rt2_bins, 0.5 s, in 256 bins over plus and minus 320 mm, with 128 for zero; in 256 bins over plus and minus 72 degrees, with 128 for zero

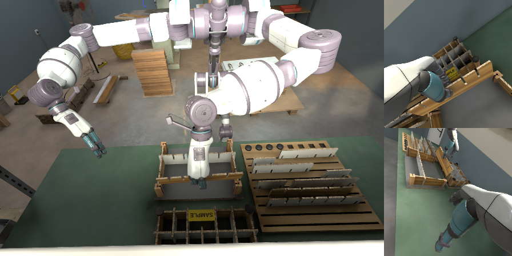R 624 -577 187, 0 0 -100, 66 75 0, 119, tips 21 -14 152, 30 130 154, 6 130 155. L 793 -133 180, -17 3 -99, -99 0 17, 1, tips 21 -47 153, 30 -69 155, 6 -69 155. Base. Camera 1139 -123 772, -70 -4 -71, 1 100 -6

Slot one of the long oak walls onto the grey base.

0 128 128 128 128 128 128 0 128 128 128 128 128 128 128 128 128 127 125 125 128 128 128 255 128 128 128 128 128 128 128 128 128 128 128 128
